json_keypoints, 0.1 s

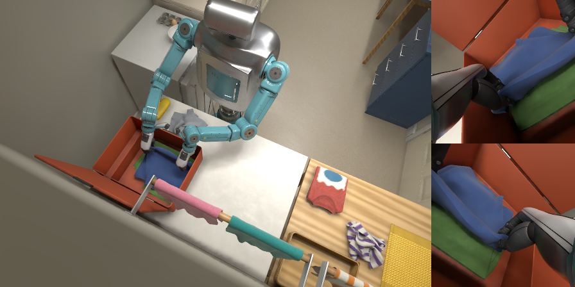R 585 -151 84, -8 -1 -100, 99 12 -8, 3, tips 12 36 125, 22 51 126, 6 56 127. L 560 45 84, -8 -1 -100, -99 -12 8, 3, tips 14 -33 125, 22 -50 126, 4 -51 126. Base. Camera 833 394 1278, -35 -21 -91, -54 84 2
{"right": {"points": [594.1, -150.2, 203.9, 573.4, -152.4, 85.2, 595.9, -149.6, 83.4], "thumb": [11.6, 36.1, 125.1], "index": [21.7, 51.4, 126.0], "middle": [6.3, 56.1, 127.0]}, "left": {"points": [570.3, 46.2, 203.5, 549.3, 43.6, 84.8, 571.6, 46.4, 82.9], "thumb": [14.3, -33.3, 125.0], "index": [22.0, -50.4, 125.7], "middle": [3.6, -51.5, 126.1]}, "base": [0.0, 0.0, 0.000]}

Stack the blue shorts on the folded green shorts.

{"right": {"points": [591.2, -150.9, 192.3, 565.1, -154.3, 74.8, 584.8, -151.9, 72.1], "thumb": [18.7, 70.2, 108.9], "index": [18.6, 29.7, 115.3], "middle": [4.9, 42.1, 119.9]}, "left": {"points": [567.4, 45.7, 191.8, 541.2, 42.8, 74.3, 560.9, 45.2, 71.6], "thumb": [19.2, -67.8, 109.8], "index": [18.2, -28.4, 115.3], "middle": [4.9, -39.6, 119.8]}, "base": [0.0, 0.1, 0.000]}
